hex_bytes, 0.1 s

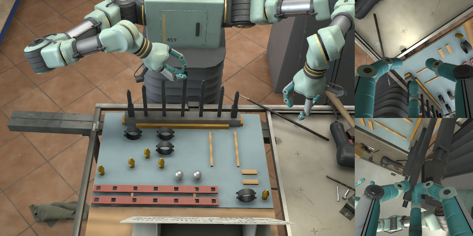R 20 913 946, 75 66 4, 1 -7 100, 5, tips 0 -16 145, 7 5 143, -2 6 145. L 373 913 795, -1 100 0, -9 0 -100, 46, tips 0 31 147, 27 -15 147, -27 -15 146. Base. Camera 1186, 0 77 64, 100 0 0

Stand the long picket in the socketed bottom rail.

800800800800800800D89800800800800800800800800800800800800800800800AD3800800800800800800800800800800800800
